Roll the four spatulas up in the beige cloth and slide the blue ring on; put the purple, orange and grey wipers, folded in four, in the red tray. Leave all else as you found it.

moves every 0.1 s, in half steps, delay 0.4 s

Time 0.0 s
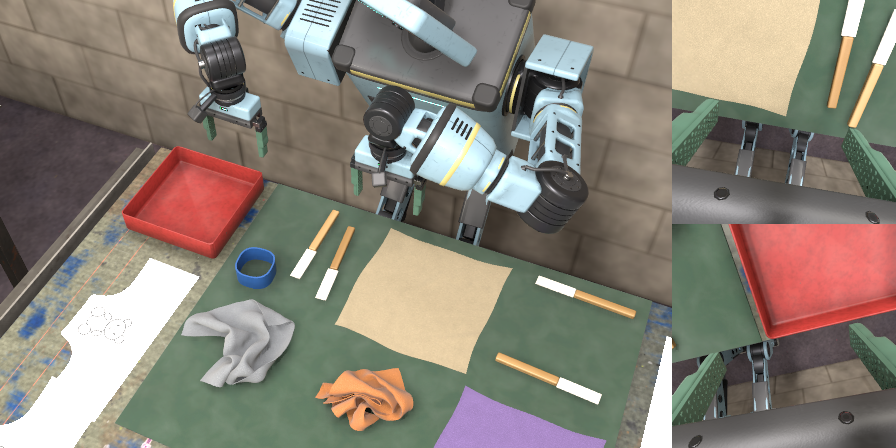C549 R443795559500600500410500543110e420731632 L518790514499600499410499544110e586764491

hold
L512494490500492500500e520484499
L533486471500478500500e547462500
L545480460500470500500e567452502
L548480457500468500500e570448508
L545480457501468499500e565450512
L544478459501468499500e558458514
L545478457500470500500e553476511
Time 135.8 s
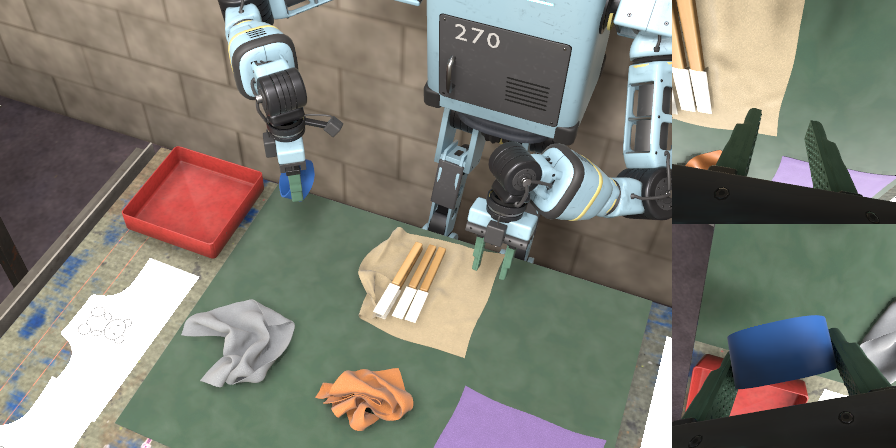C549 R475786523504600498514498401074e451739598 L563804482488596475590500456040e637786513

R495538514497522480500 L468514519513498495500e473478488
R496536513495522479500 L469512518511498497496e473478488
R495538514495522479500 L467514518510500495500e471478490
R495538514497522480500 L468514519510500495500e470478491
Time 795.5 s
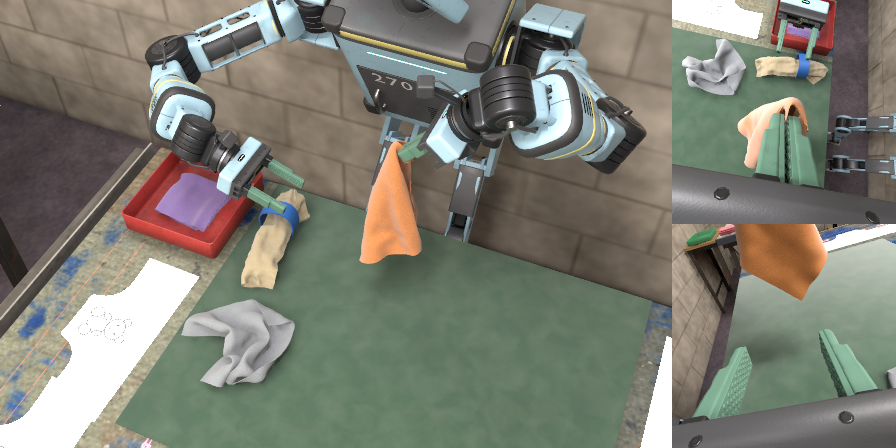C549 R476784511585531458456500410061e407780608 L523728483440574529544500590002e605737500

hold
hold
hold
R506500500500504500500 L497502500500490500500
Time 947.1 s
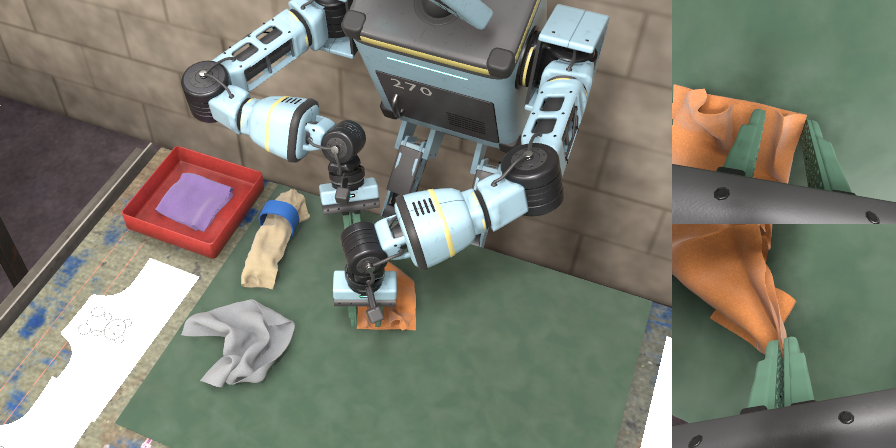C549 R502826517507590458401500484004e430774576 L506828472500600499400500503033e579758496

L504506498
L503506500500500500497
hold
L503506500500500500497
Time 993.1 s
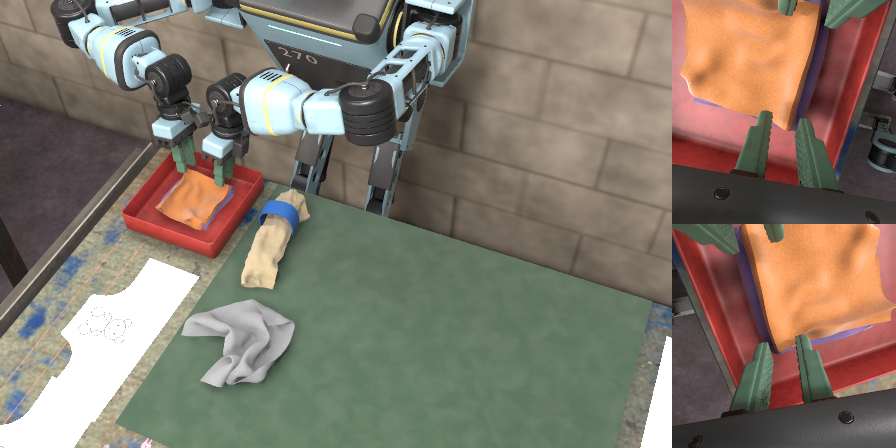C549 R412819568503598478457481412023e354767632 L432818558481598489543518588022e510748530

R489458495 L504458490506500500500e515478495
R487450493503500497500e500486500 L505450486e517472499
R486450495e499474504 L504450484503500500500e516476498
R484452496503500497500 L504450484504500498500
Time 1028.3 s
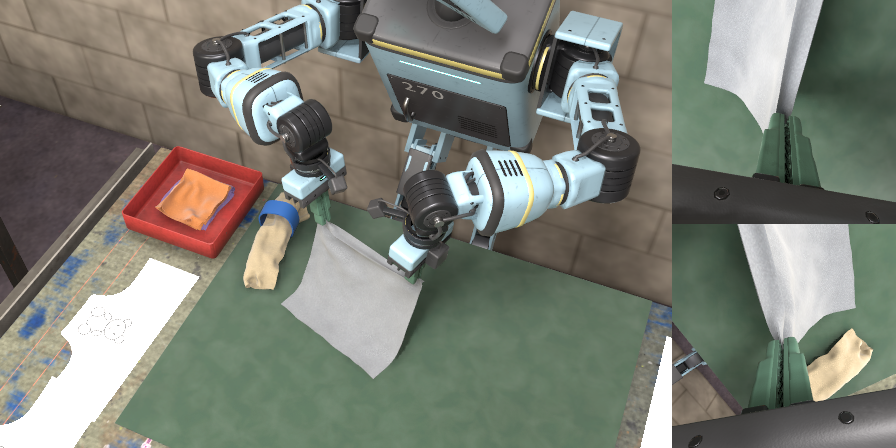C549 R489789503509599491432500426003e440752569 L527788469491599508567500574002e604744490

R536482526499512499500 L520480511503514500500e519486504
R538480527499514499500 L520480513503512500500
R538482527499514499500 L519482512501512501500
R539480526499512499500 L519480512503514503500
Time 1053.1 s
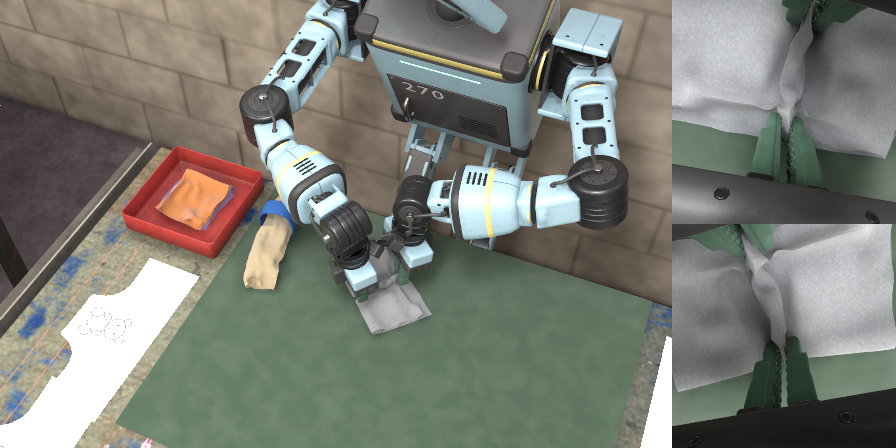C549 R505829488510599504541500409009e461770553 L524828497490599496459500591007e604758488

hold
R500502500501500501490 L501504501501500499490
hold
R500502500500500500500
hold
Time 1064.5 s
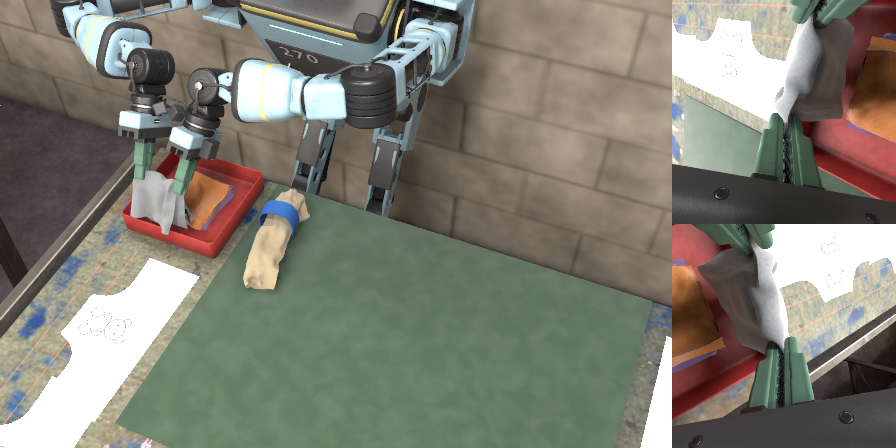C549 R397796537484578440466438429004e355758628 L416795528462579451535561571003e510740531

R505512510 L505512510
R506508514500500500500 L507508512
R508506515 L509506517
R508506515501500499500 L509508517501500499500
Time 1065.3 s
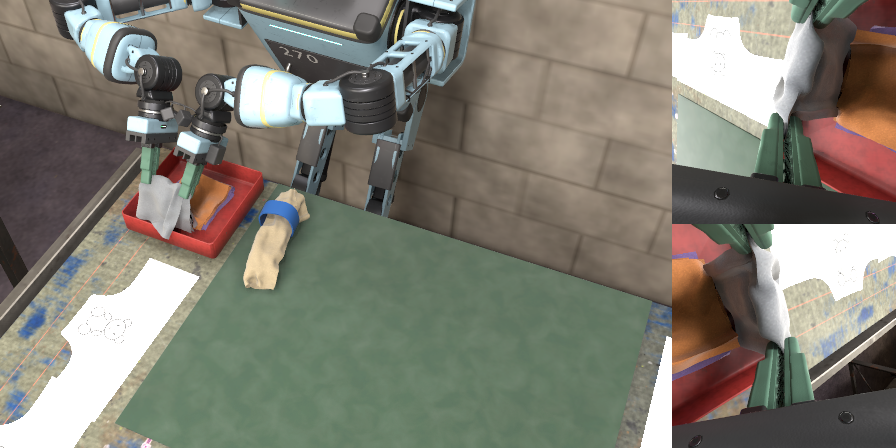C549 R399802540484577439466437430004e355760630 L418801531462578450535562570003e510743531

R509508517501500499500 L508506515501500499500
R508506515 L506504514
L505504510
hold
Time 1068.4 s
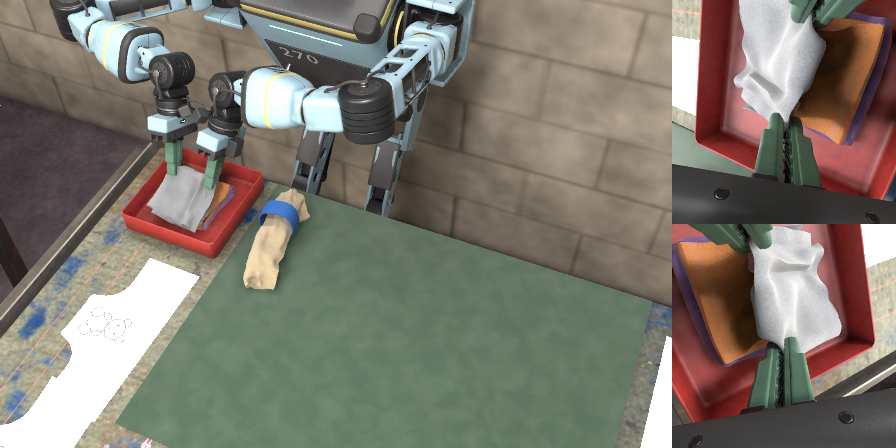C549 R408814558492589456460456419004e354763633 L427813549470589466540544581003e509748530

R504512507506500497500 L504512507506500497500
R503512508507500496500 L506512508507500498500
hold
R501500501 L501502501501500499500
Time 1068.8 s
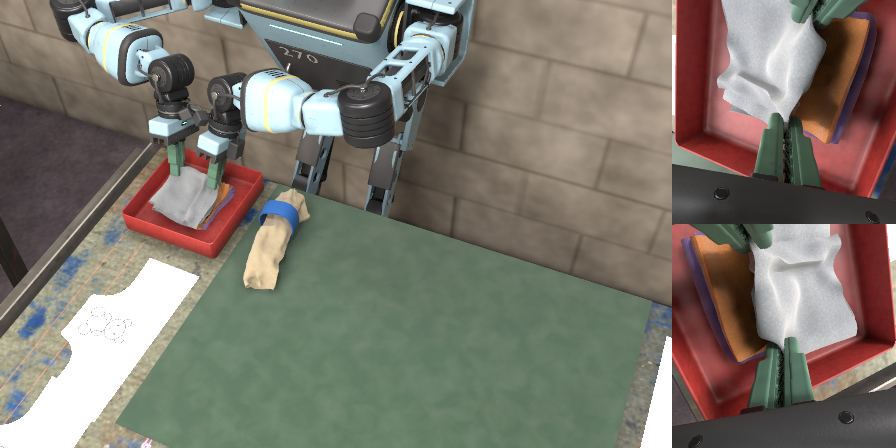C549 R409816560494592461459462417004e354764633 L428816551473592472541538583003e509750530

L500500500
R500500500
hold
hold
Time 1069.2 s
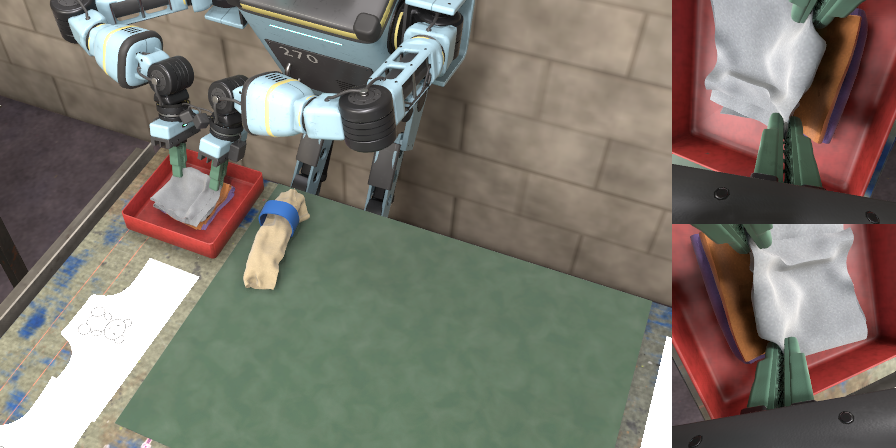C549 R409818562496593464459466416004e354765633 L428817552473593475541535584003e510752529

R501502501 L501502501501500499500
R502506504503500500500 L502506504
R502508504504500498500 L502508504504500498500
R502508504 L502506504
R502506504503500497500 L503506503503500500500
R502506504 L502506504504500498500
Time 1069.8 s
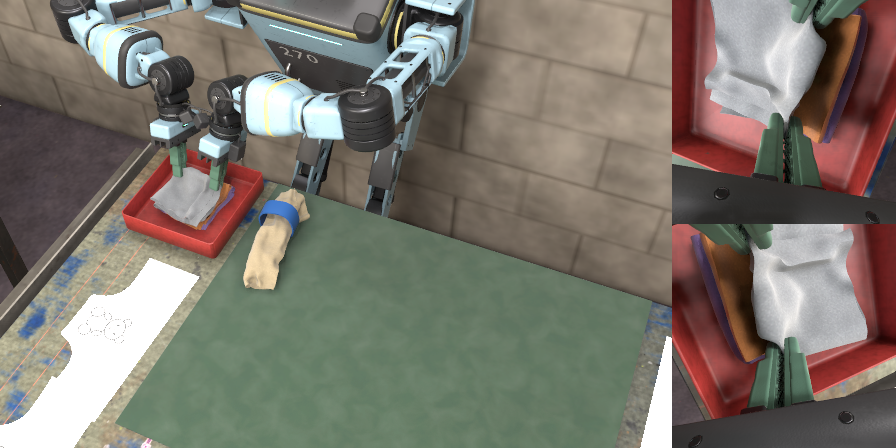C549 R410818562496593464459466416004e354765633 L429818552474593475541534584003e509752530

L502504504
L501502501
hold
hold
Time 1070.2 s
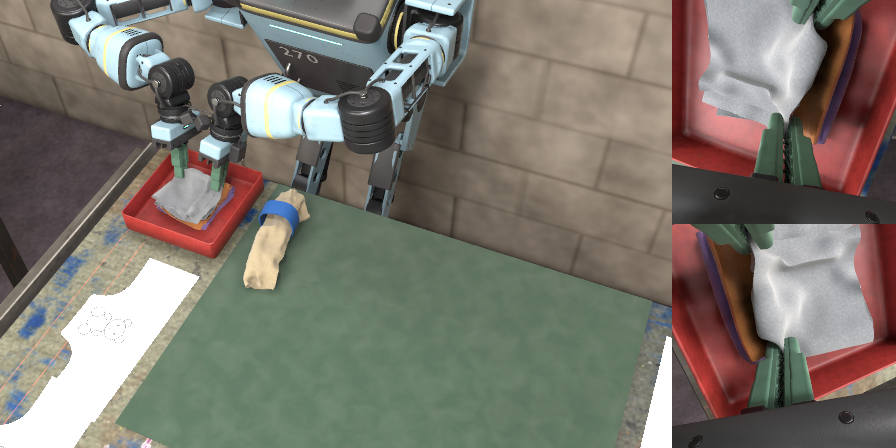C549 R410820563497594466458468415004e354765633 L429819553475594477542532585003e510753529

R501500501503500500514 L500500500500500500514
R501500501503500500510 L500500500500500500510
R500500500 L501500501501500499500
R500500500500500500503 L501500501501500499503
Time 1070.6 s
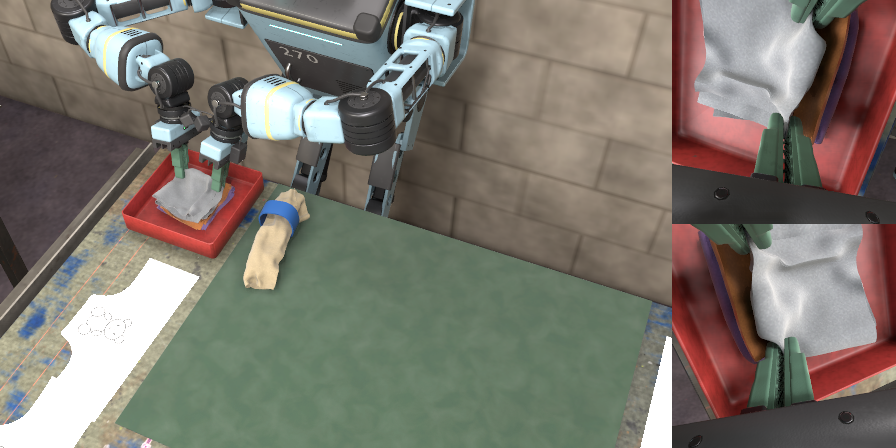C549 R410820563498594466458468415004e354766633 L429820554475594478542531586003e510753529

hold
R501500501501500499504 L499500501501500499504
hold
R500500503 L501500501
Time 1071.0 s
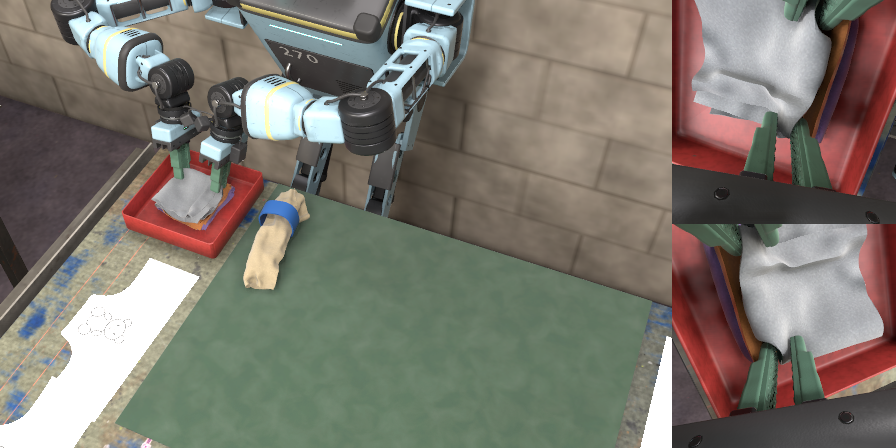C549 R410820563498595468458470414014e354765633 L429820554476595479542530586015e510753529

R502496507504500498500 L503496506503500500500
R505492510506500497500 L505492510506500497500
R506492508506500497500 L505492510507500496500
R505492510508500497500 L505492510508500497500
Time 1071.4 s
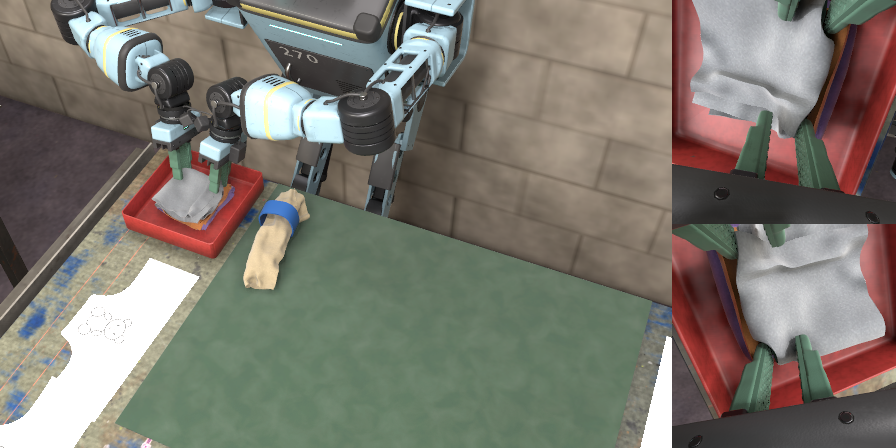C549 R410820563498595468458470414022e354765633 L429820554477595479542529586022e509754529

R505490510508500497500 L505490510507500498500
R505490510507500496500 L505490510506500497500
R505492510506500497500 L505490510506500497500
R505490510506500497500 L505490510506500497500
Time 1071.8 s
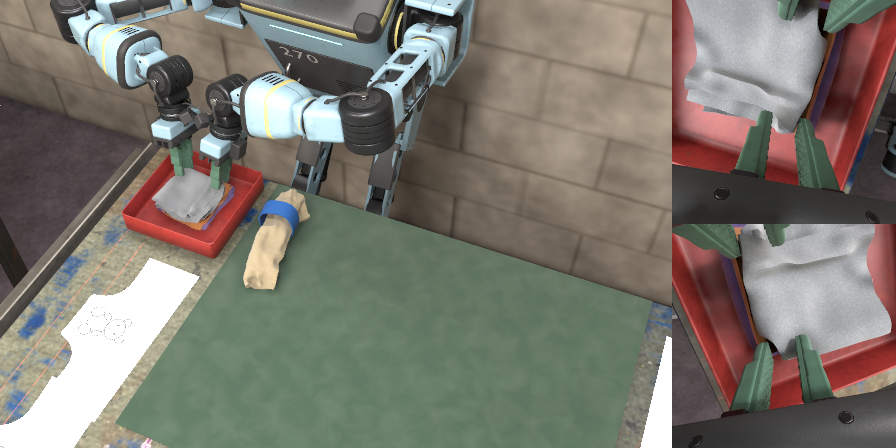C549 R411819565500596472457475413022e354765633 L430818556478596483543525587022e510753529

R506490508506500497500 L505490510506500497500
R504490507506500497500 L503490508506500497500
R505490510506500497500 L503490508506500497500
R503488508504500498500 L504488507506500497500e503490500
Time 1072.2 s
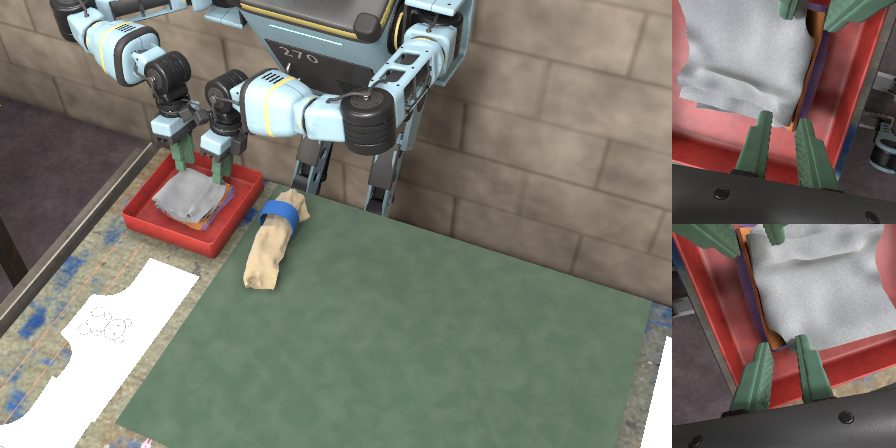C549 R412817568502597477457480412022e354764632 L431816558480597488543520588022e510753529

R500482503504500498500 L503482500504500498500
R496474496504500498500 L500474494504500498500
R493470493 L500470492
R493470493503500500500 L501470490501500499500
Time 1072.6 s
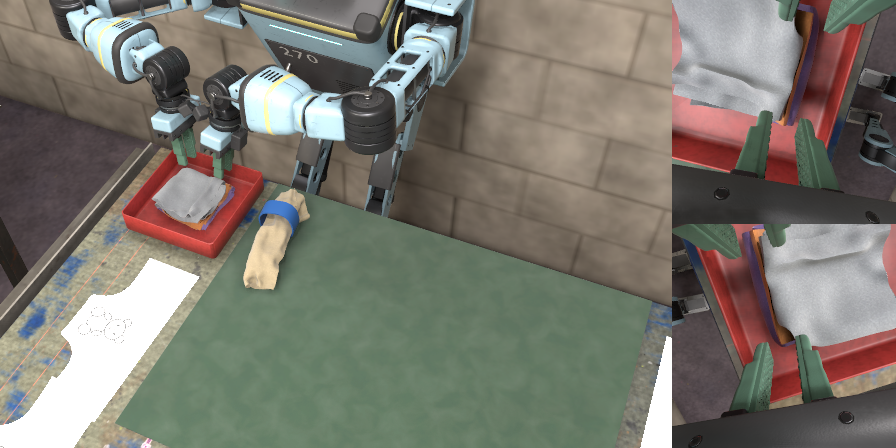C549 R413815569505598481456485411022e354762632 L432814560483598492544515589022e510753529

R493470496504500498500 L500470492504500498500
R494472495e500482500 L500472492
R496484496 L500484494
hold
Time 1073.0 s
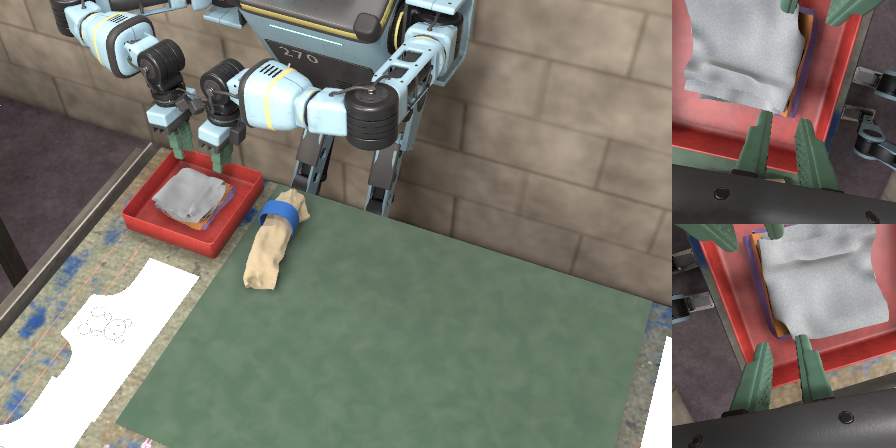C549 R412809569505598483456487411022e354760632 L432808559484599494544512589022e511750529

L499500499
hold
R499498501501500499510 L503498500500500500509
R490482505504500498500 L518484492503500497500
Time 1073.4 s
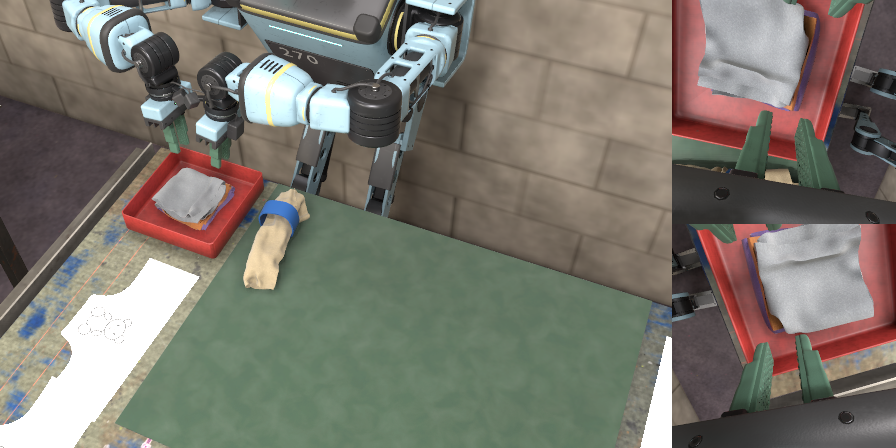C549 R411804568506599485456489411022e354757632 L433803558484599496544510589022e512748529

R480466509504500498515 L535466483504500496513e532480489
R478458512506500497500 L542460479506500497500e542478487
R476458511507500498509 L540460480506500497510
R476460511507500498500 L542462479507500496500
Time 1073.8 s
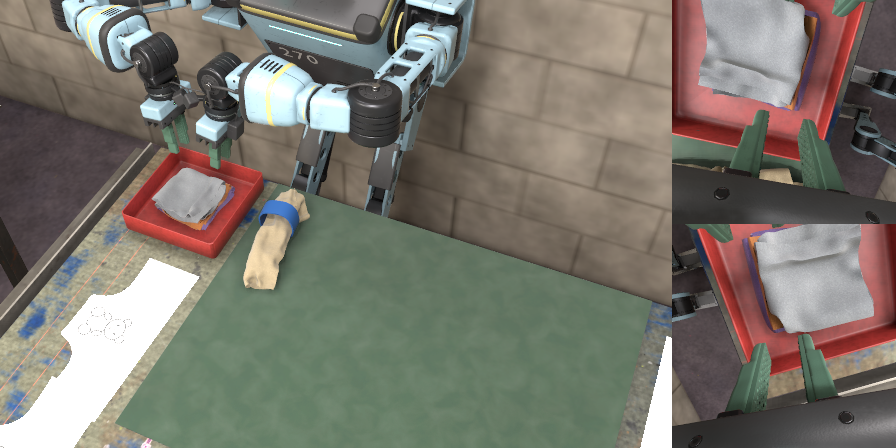C549 R411803568507599486456490411032e354757632 L433803557485599496544510589031e512748529

R476460511507500498510 L542462479505500494509
R476458511507500498500 L542460479505500494500
R478462512507500498506 L543462480506500497506
R478474512 L553476473503498497500
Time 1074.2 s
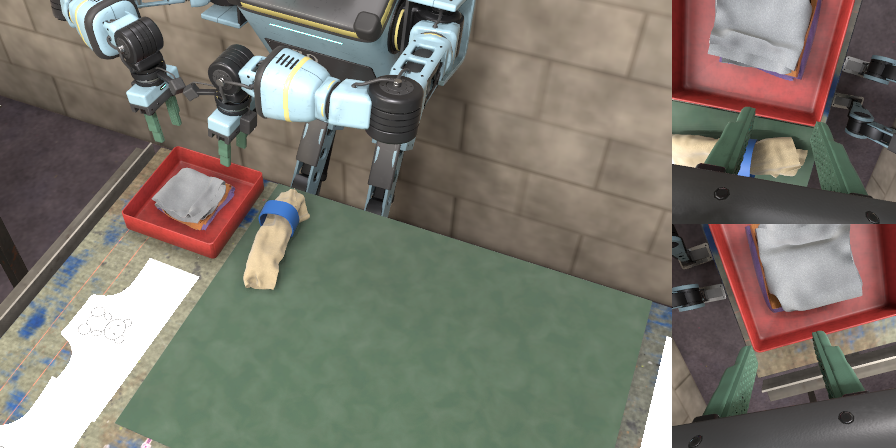C549 R406794570508599490456495410050e353753635 L442794553487599500544505590050e521744526

R482488511501500501505 L565490465501496499505e569496491
R485496510500500500500 L570498464500496500500
R485496510500502500506 L571498465500494500506
R483496512 L570498464501494499500
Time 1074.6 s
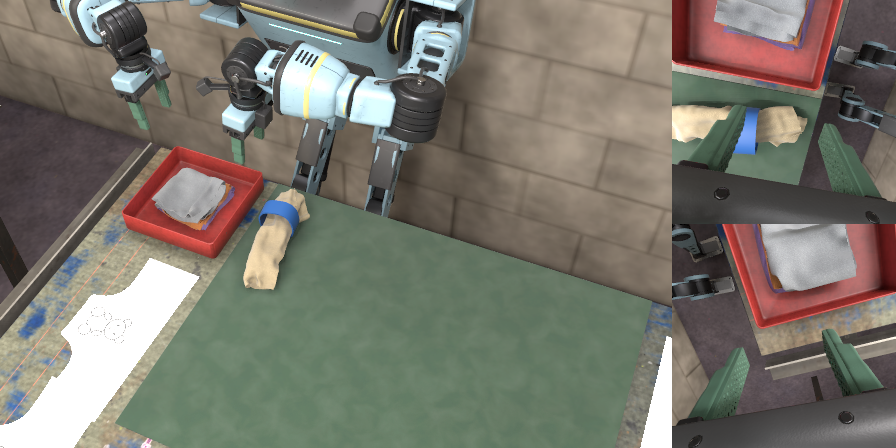C549 R401786573510599495456500410066e353750638 L452786548490599504544500590065e530742524

R483494512500500500505 L571498462501496499506
R482494511500500500500 L571498462500496500500
R482496511500502500506 L570498464499494499505e570504510
R483496512 L570498464500494497500e571500515
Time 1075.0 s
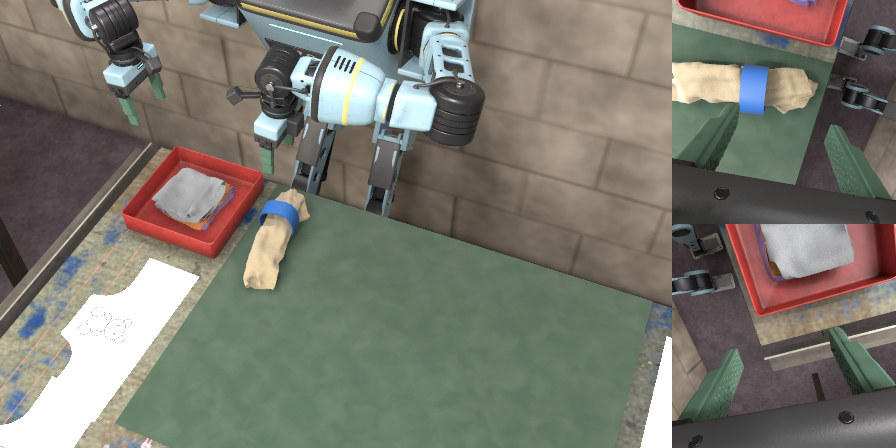C549 R397784575509599495455500411077e352750641 L467785540490599504540500592076e546742522

R483494512500500500505e499496516 L570498464501496499506
R483494509e498492520 L568496462500496500500
R483496509500502500506 L570498464500494500505
R483496512 L570498464500494500500
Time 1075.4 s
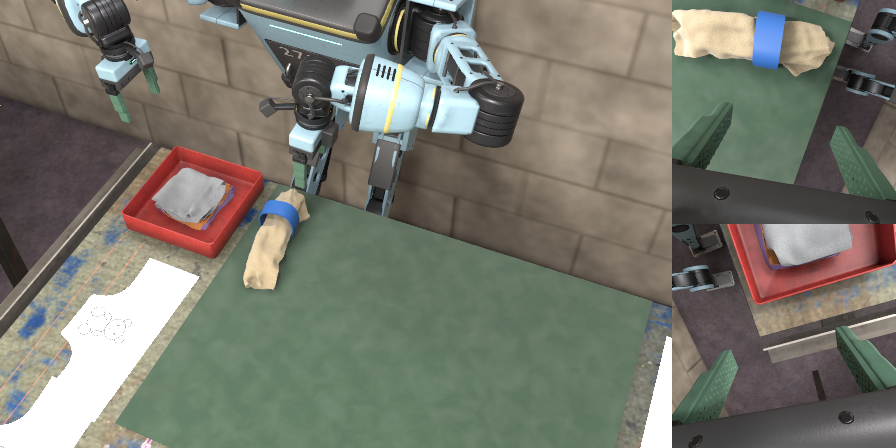C549 R393784578510599495454500411088e351751645 L483785531490599504537500593087e563745524

R483496512500500500505 L570498464500496500506
R483494512 L571498462500496500500
R483494512501502501506 L571498462500494500505
R482496511 L570498464500494497500
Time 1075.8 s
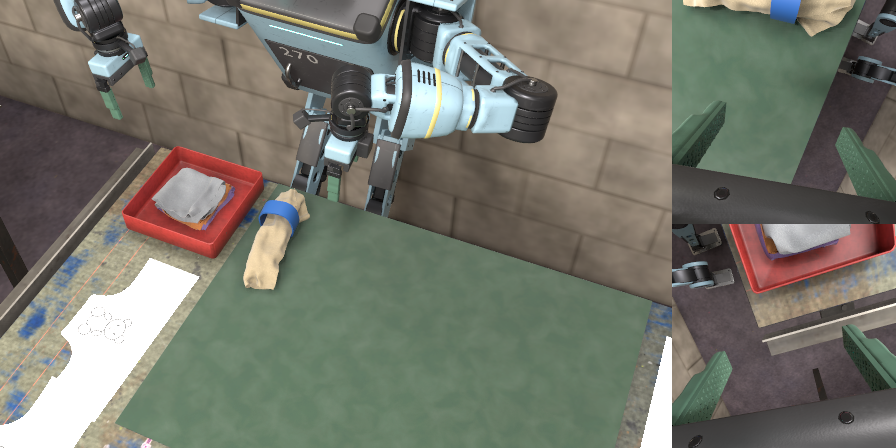C549 R389782580510599495454500411099e351750649 L499784523490599504533500594098e578747528

R483496509 L564498467500496497500
L540498477
L512500493500498500500
R500500500 L500500500
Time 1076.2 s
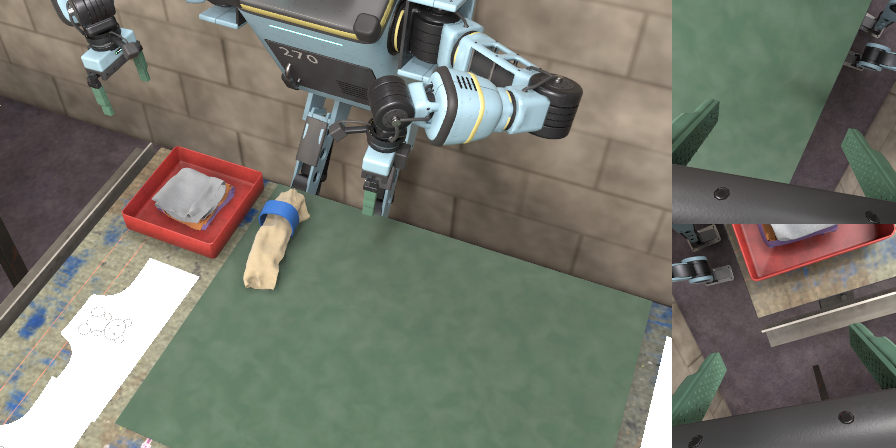C549 R386781583509599495453500412110e350751653 L515783515489599503529500596109e590751534

hold
hold
R500500500
hold
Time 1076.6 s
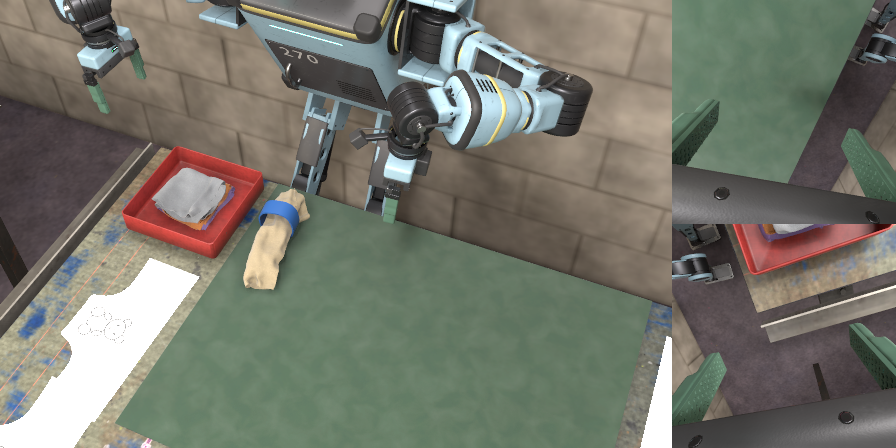C549 R384781584509599495453500412110e350751654 L522783511490599503528500596109e596752537

hold
hold
hold
hold
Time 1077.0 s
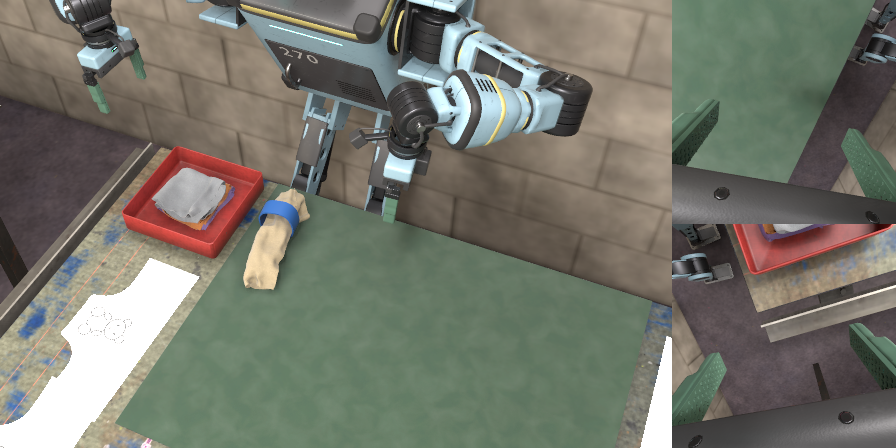C549 R384781584509599495453500412110e350751654 L522783511490599503528500596109e596752537

hold
hold
hold
hold
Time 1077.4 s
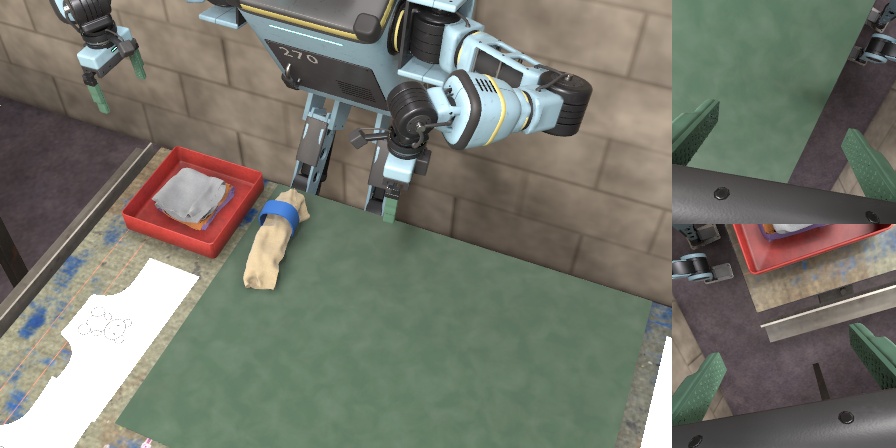C549 R384781584509599495453500412110e350751654 L522783511490599503528500596109e596752537

done
